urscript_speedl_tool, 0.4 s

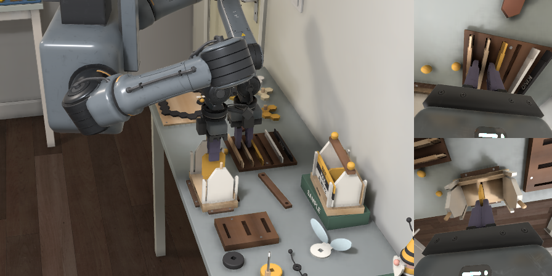R 37 1041 1559, 0 100 0, 24 0 -97, 4. L 132 1139 1778, 0 100 0, 97 0 24, 22. Base. Camera 1165, 1 53 85, 100 -2 0

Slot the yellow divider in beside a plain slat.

speedl(in_tool([-0.001, -0.001, 0.010, 0.00, 0.00, 0.00]), a=5) # right
rq_move(255) # right
speedl(in_tool([0.000, 0.000, 0.000, 0.00, 0.00, 0.00]), a=5) # left
rq_move(195) # left
set_base([0.000, 0.000, 0.000])
